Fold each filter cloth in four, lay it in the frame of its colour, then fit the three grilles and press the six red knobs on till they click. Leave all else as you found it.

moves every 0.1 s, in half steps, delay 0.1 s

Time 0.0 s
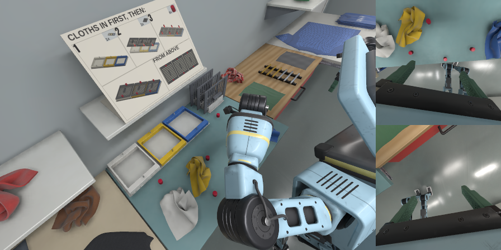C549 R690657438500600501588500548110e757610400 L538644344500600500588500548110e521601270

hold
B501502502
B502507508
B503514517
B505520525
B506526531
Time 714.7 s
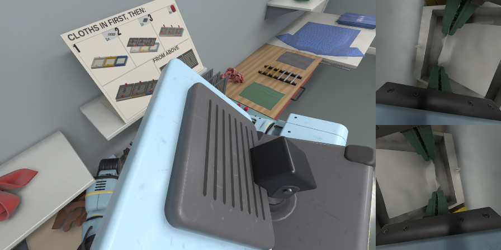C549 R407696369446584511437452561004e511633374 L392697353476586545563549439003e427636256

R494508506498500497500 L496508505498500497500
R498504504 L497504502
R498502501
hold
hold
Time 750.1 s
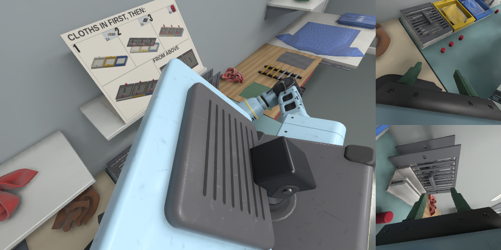C549 R525671449479500598497400500060e599627401 L431667286498574567600500502079e433623172

R503502505
R501500502
hold
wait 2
R499500503
R498502508
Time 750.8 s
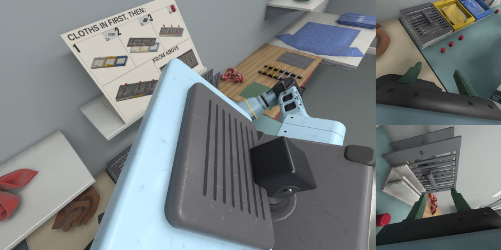C549 R526672451481500598500400500060e599627401 L431667286498574567600500502079e433623172

R497502514501500502496
R494504520
R491506527502500503495
R489508531
R490508532502500503500
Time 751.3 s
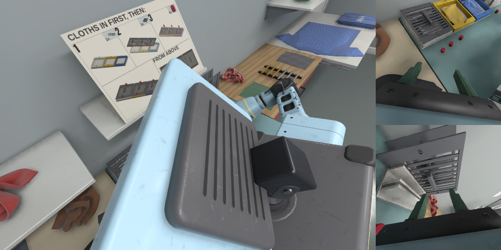C549 R524673458481498598502400498053e597628402 L431667286498574567600500502079e433623172

R491506531
R492504529
R495502522499502503500
R496502519499500503497
R496502519500500500500
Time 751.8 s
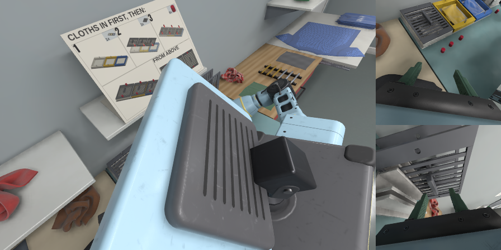C549 R522674465481497598504400498050e593629403 L431667286498574567600500502079e433623172

R497502518e488498503
R496502517e492492503
R497500518
R497500518
R496502517
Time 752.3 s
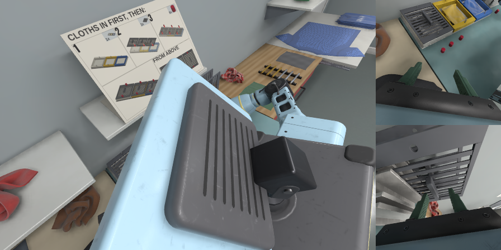C549 R521674469482497598504400498050e591629403 L431667286498574567600500502079e433623172

R496500517
R498500515
R499500513
R498500508
R499500506
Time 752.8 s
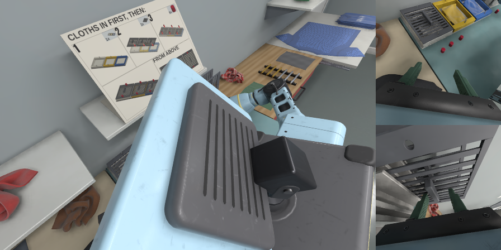C549 R520674474482497598504400498050e590629403 L431667286498574567600500502079e433623172

hold
hold
hold
R500500500500500500491
hold
hold
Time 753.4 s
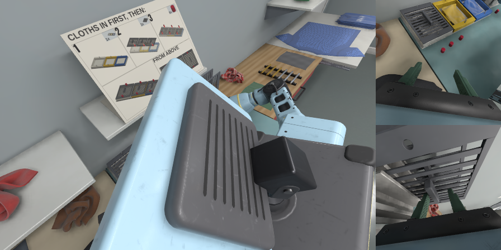C549 R520674474482497598504400498041e590629403 L431667286498574567600500502079e433623172

hold
R500500500500500500492
hold
hold
hold
R500500500500500500491
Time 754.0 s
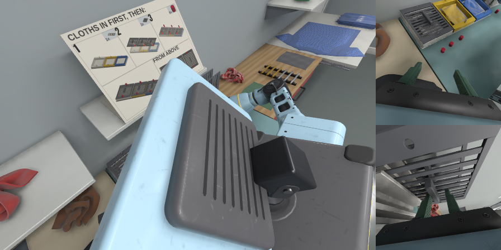C549 R520675474482497598504400498033e590629403 L431667286498574567600500502079e433623172

hold
hold
hold
R499498498500500500492
hold
hold
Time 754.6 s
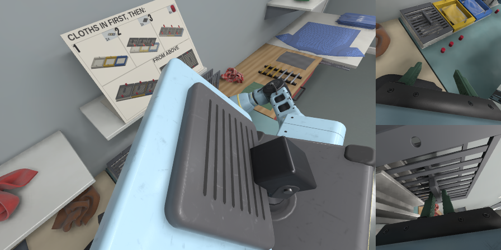C549 R520675474482497598504400498017e590629403 L431667286498574567600500502079e433623172

hold
R502500499500500500493
hold
hold
hold
R500500500500500500493
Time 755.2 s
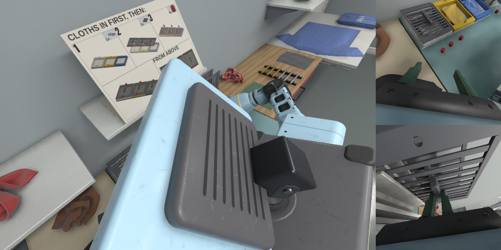C549 R520675474482497598504400498014e590629403 L431667286498574567600500502079e433623172

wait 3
R502498499
R502496499
R500492500
R500488500
R502482499
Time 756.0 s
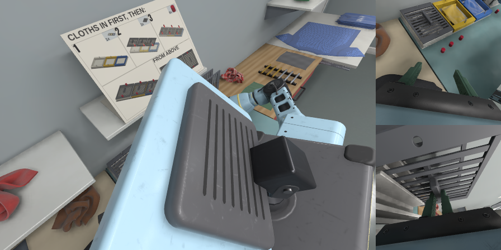C549 R520674474482497598504400498014e590629403 L431667286498574567600500502079e433623172

R502478499
R502474499
R501472497
R502472499502498499500
R502474499
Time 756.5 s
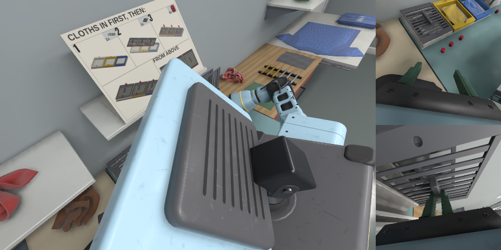C549 R520667474481497598504400498014e593627403 L431667286498574567600500502079e433623172

R501474497
R499474498
R500480500
R500486500
R500492500
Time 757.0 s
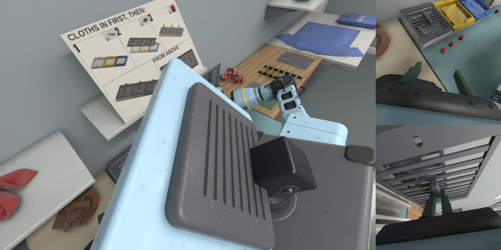C549 R521662474481497598503400497014e596625403 L431667286498574567600500502079e433623172

hold
hold
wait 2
Re503510498
Re507516496
R500500500e507518496
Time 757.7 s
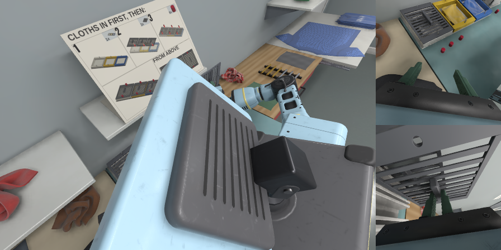C549 R520660474481497598503400497014e597625402 L431667286498574567600500502079e433623172

Re507518496
hold
Re507516496
hold
hold
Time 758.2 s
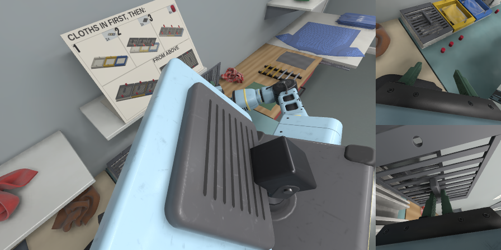C549 R520660474481497598503400497014e599630401 L431667286498574567600500502079e433623172

hold
hold
R499500498
R500498496
R499498487
R500496477
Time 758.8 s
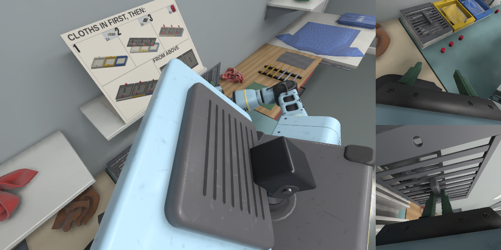C549 R520660473481497598503400497014e599630401 L431667286498574567600500502079e433624172

R499494465
R498492454
R498492447
R498492444
R496492444501500497500
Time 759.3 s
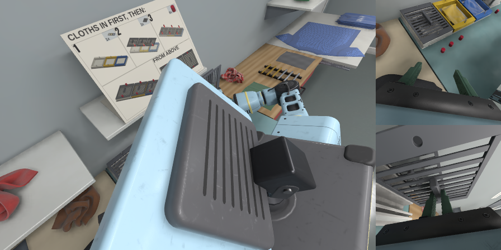C549 R520659463481497598503400497014e601630400 L431667286498574567600500502079e433624172

R492492446501496494500
R484494448501492490500
R481496451499488484500
R476496454501486478500
R474496455501484476500
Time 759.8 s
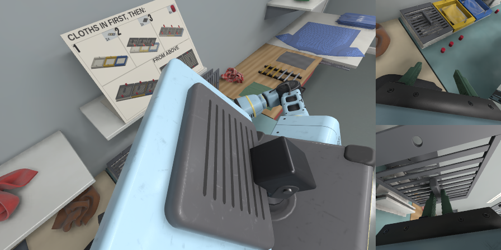C549 R517657448475499597495400497014e602630400 L431667286498574567600500502079e433624172

R473496453501482476500
R474496455501482476500
R474498455500482474500
R472498456500482474500
R472498456501482476500
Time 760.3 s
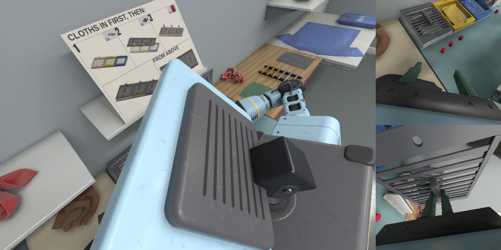C549 R510657435460506592472404494014e603629400 L431667286498574567600500502079e433624172

R472498456501482476500
R473500460500482474500e493490504
R472502463500482474500
R473506468501482476500
R473508472501482476500
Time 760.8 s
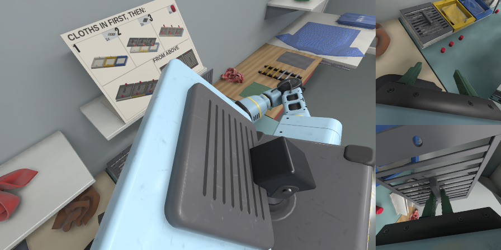C549 R502657423447518583449415486014e601627401 L431667286498574567600500502079e433624172

R473508472501482476500
R473508472500482474500
R474508474500482474500
R474508474501482476500
R474508474501484476500
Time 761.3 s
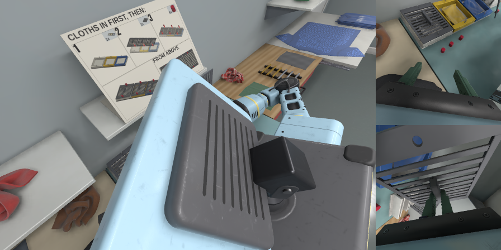C549 R494659416440531574433430475014e598626402 L431667286498574567600500502079e433624172

R473508472500484474500
R474508474500482474500
R474510474499482475500
R476508473499482475500
R476508473501482476500e468490506
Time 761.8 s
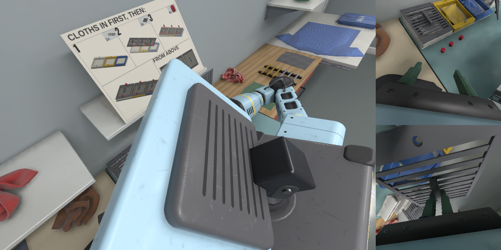C549 R488662409438545565423447464014e592626403 L431667286498574567600500502079e433624172

R474510474501482476500e464486506
R471512473500482474500
R463514471500482474500
R458516470500482474500
R450520470500484474500
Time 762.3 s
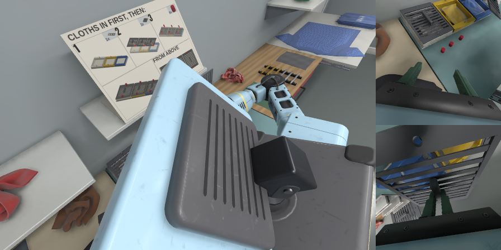C549 R480665402441559555420466450014e581623405 L431667286498574567600500502079e433623172

R445522468501484476500
R443522469501482476500
R443522469500482474500
R443522469500482474500
R444520471501484476500
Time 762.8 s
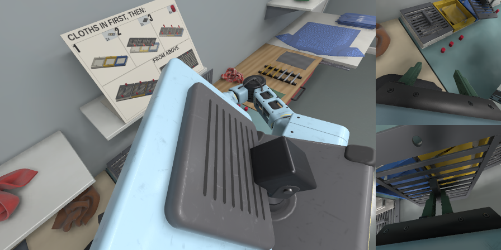C549 R465671393449573546423486437014e561623404 L431667286498574567600500502079e433623172

R447520476502486480500
R449518482500488486500
R455516493499492491500e453496482
R460514499500496496500
R464514503
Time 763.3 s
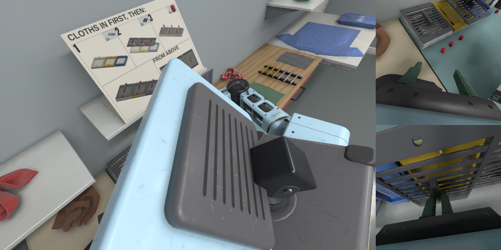C549 R451677388458581541430500428014e543622399 L431667286498574567600500502079e433623172

R465514505
R468512506
R473512505
R481512507
R487510506
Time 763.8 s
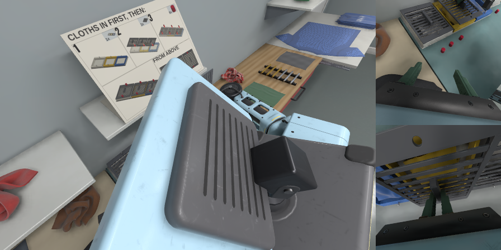C549 R442681389458581540431500428014e536624395 L431667286498574567600500502079e433623172

R492508505
R494506501
hold
R500500500
R500500500
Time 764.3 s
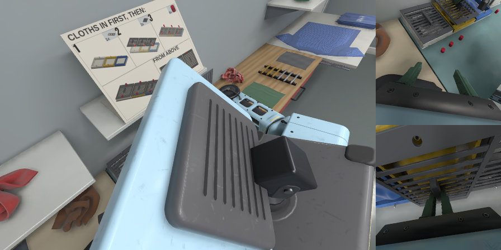C549 R439683390458581540431500428014e534625394 L431667286498574567600500502079e433623172

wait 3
R500500500502500499500
hold
R500502500
R501504502
R501506502
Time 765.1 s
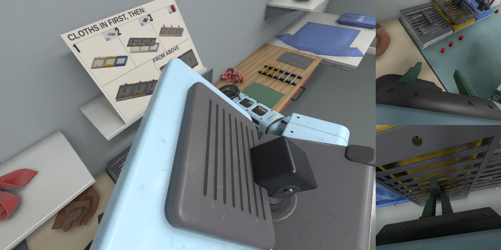C549 R439684390458581541431501428014e534626394 L431667286498574567600500502079e433623172

R500504500
R500504500
R500506500
R500506500
R500506500
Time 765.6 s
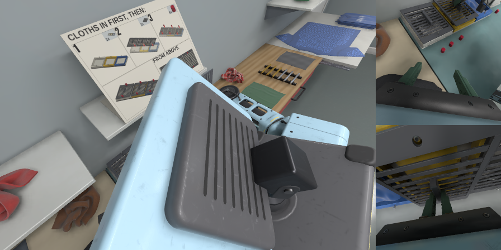C549 R439685390458581541431501428014e533627394 L431667286498574567600500502079e433623172

R500504500
R500504500
R500506500
R500506500
R500506500
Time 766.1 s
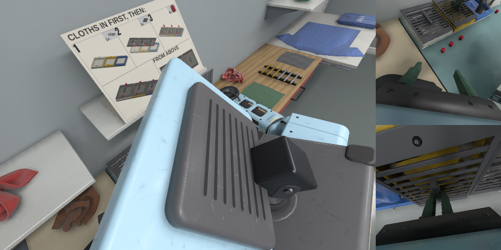C549 R439687390458581541431501428014e533627394 L431667286498574567600500502079e433623172

R502504499
R502506499
R500506500
R500506500
R500504500
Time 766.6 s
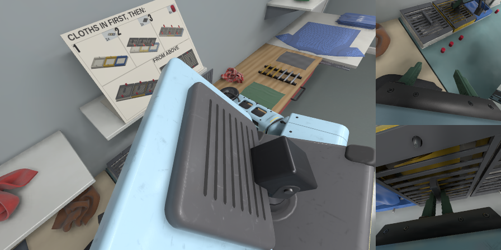C549 R439689391458581541431501428014e533628393 L431667286498574567600500502079e433623172

R500506500
R502508499
R502508499
hold
R500500500
hold
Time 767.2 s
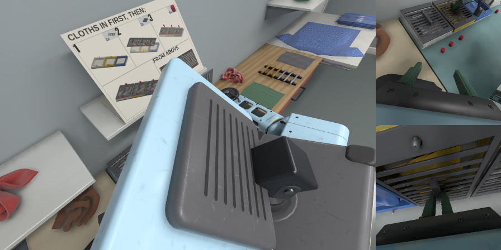C549 R439689391457581541431500428014e534629393 L431667286498574567600500502079e433623172

hold
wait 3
R502502499501500497523
hold
hold
hold
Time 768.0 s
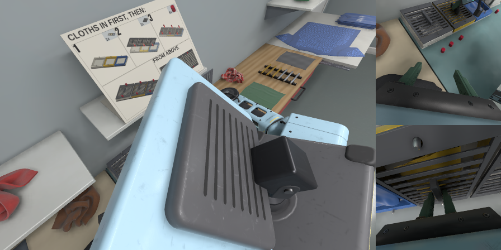C549 R439690390458581541431501428036e533629393 L431667286498574567600500502079e433623172

hold
hold
R500498500
R500496500
R501492497
R505488497500500500503
